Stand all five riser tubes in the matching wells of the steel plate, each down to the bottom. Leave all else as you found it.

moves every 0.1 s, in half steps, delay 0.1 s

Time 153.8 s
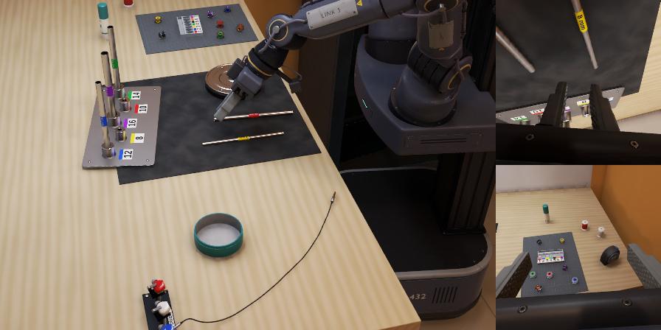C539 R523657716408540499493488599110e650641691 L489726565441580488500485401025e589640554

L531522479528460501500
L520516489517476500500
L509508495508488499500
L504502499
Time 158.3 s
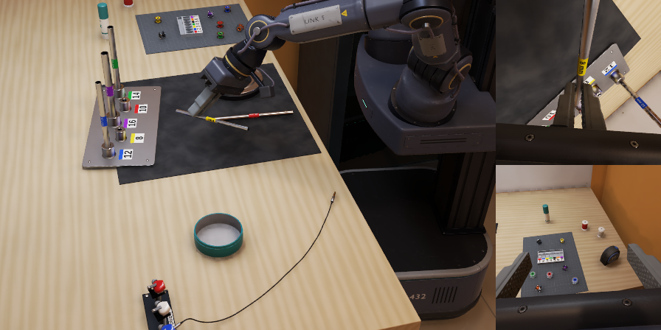C539 R523657716408540499493488599110e650641691 L471719562434574488441439447007e580648547

L453482506432572500500
L451484504430572501500
L451486504430572501500
L453486504430568501500
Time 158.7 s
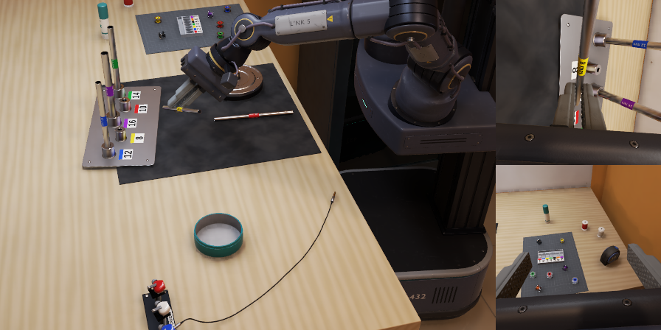C539 R523657716408540499493488599110e650641691 L460716563428569489431430517007e574653546

L453486504428568499500
L453488504427566502500e470528493
L451490504427564502500
L448494501429560501500
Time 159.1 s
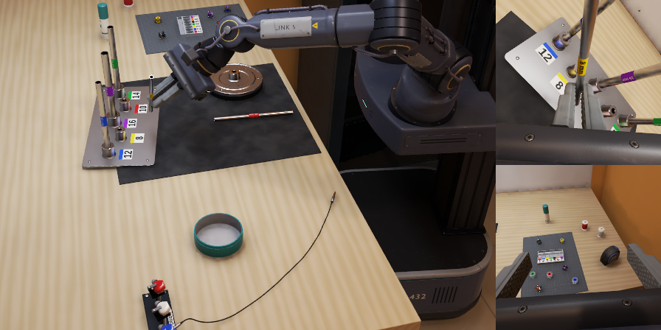C539 R523657716408540499493488599110e650641691 L449714563423563491456457578007e567659545

L446502502435554501500
L445512500444544502500
L453518497459532504500
L463518498473520503500
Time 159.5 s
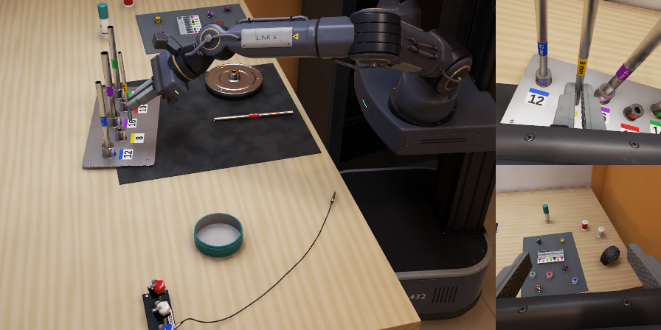C539 R523657716408540499493488599110e650641691 L437717563419558492486494599007e559666546

L478512499486510503500
L490506501
L498502501
L500500500500500500500
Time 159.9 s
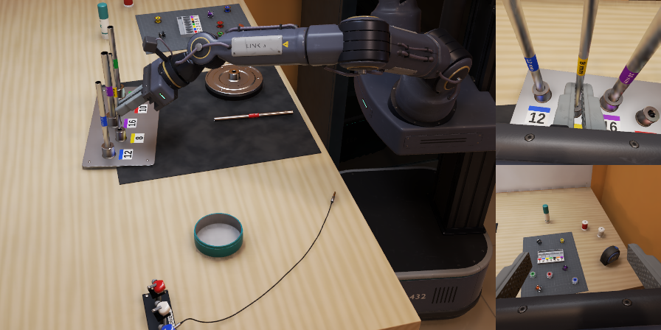C539 R523657716408540499493488599110e651641691 L434719563418557492491500600007e556669547

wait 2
L503496501
hold
L503496501
L503496501
hold
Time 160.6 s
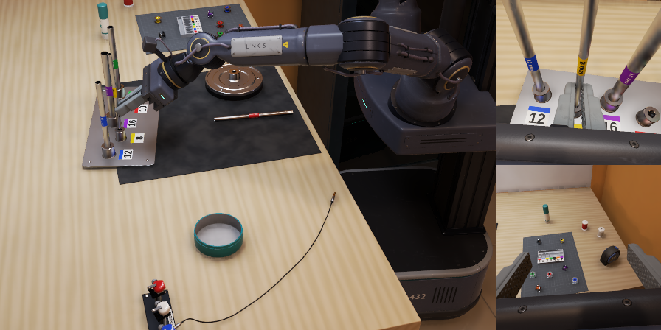C539 R523657716408540499493488599110e650641691 L434719563418557492491500600007e556669547

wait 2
L503498501
L502500499
L502504499
L503508501e498510494
L503510501
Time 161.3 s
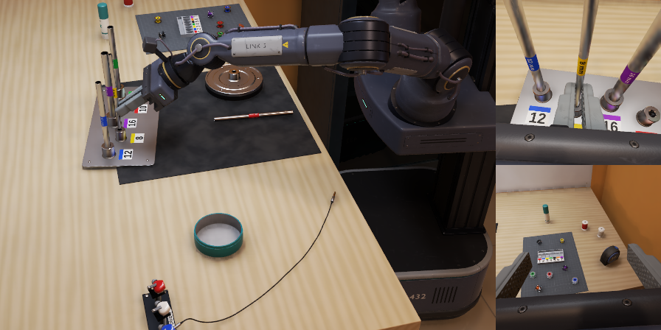C539 R523657716408540499493488599110e650641691 L434719563418557492491500600007e556670546

L503510501
L501510502
L501510502
L503510501
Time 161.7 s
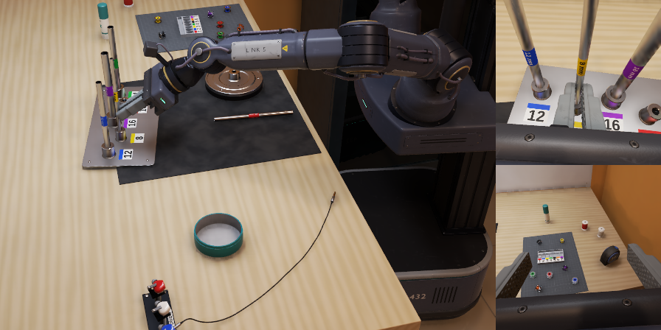C539 R523657716408540499493488599110e650641691 L434722563418557492491500600007e555671546

L503510501
L503510501
L503508501
L501508502
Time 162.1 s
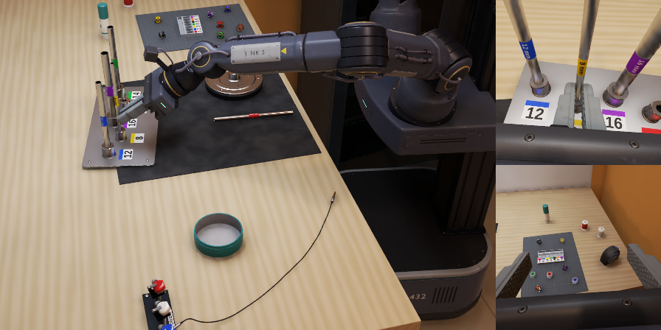C539 R523657716408540499493488599110e651641691 L434725563418557492491500600007e555671546

L500510500
L502508499
hold
L503500501
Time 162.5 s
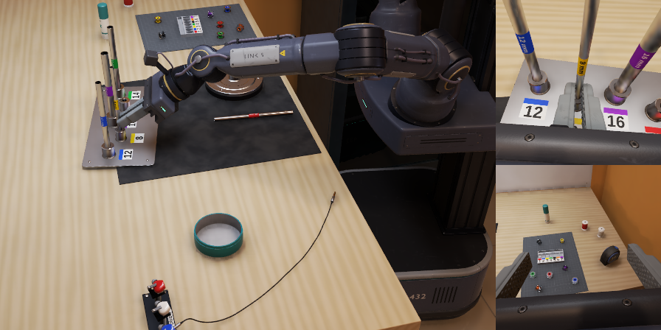C539 R523657716408540499493488599110e651641691 L434726563418557492491500600007e555672546

hold
hold
hold
hold
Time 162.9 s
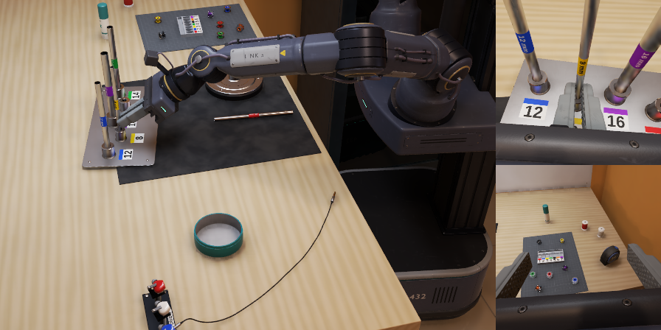C539 R523657716408540499493488599110e650640691 L434726563418557492491500600007e555672546

hold
hold
hold
hold
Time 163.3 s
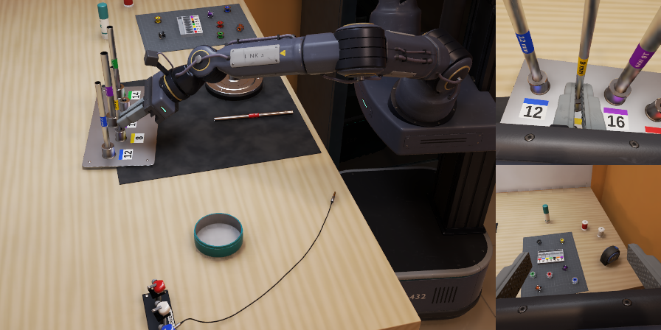C539 R523657716408540499493488599110e650640691 L434726563418557492491500600007e555672546

hold
L503500501499500498515
hold
hold
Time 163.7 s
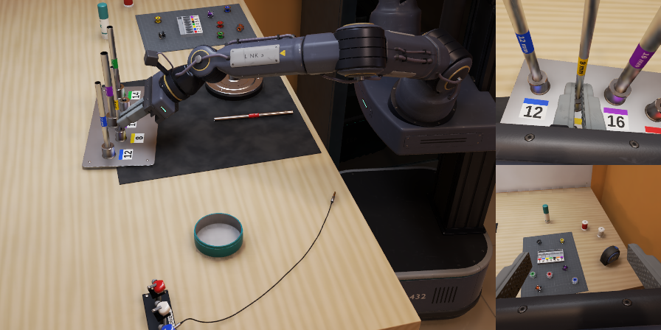C539 R523657716408540499493488599110e650640691 L434726563418557492491500600007e554672546

hold
hold
hold
hold
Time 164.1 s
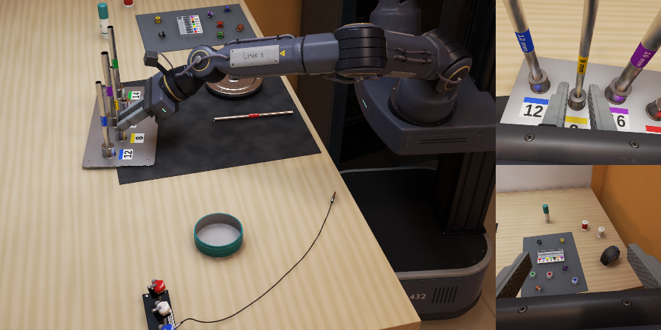C539 R523657716408540499493488599110e651641691 L434727563419558492491500600022e554672546

L507492502
L515488501
L529482505506496500500
L543476508515490499500
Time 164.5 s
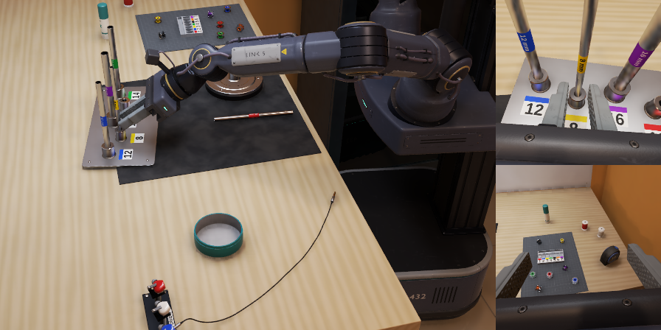C539 R523657716408540499493488599110e651641691 L436725563419558492490500600022e557669545

L553474512529478498500
L560476515544466500503e542468492
L564482520559454499500e542470492
L564488520571444497500
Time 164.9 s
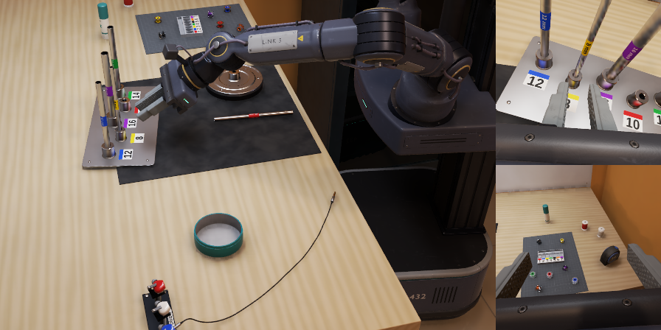C539 R523658716408540499493488599110e650641691 L448720566420560492471475592022e566662544

L563490523575438497500
L563492523575436497500
L561494523573434496500
L563498523575430495500e531474504
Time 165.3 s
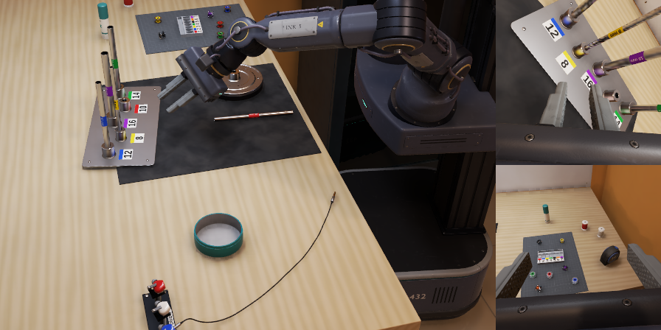C539 R523657716408540499493488599110e650641691 L461719570426566491438436545025e574654545

L562502525571430497500e531476504
L563508523569430497500e530476509
L561510523567430498500e529474511
L561512523567426498500e528474514
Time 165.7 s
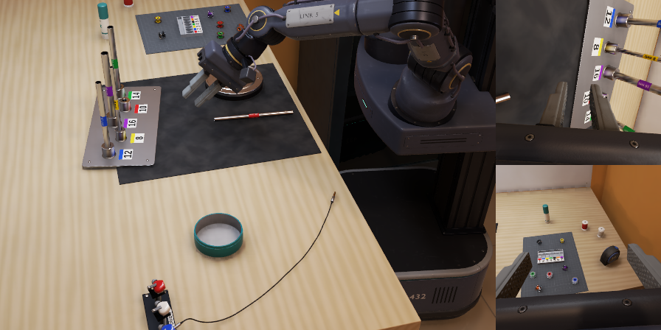C539 R523657716408540499493488599110e650641691 L475720575432573491431432473025e580649547

L561512523564426497500e527476516
L563512523563424498500e529476517
L563514523561424498500e527476518
L558520522559426499500e522480516
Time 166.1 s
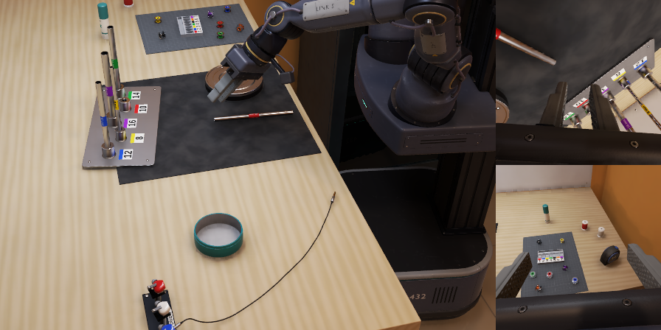C539 R523657716408540499493488599110e650641691 L488723580438578490464461416025e586643550

L551524520552432497500
L544526517542442498500
L532522512529458498500
L522518507518474498500
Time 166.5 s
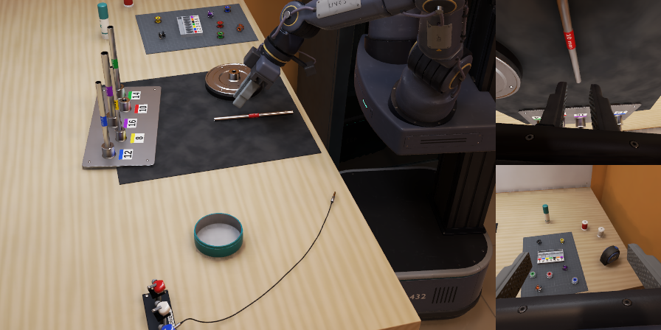C539 R523657716408540499493488599110e650641691 L498728583444582491508494400025e589641553

L510510503510488499500
hold
hold
hold
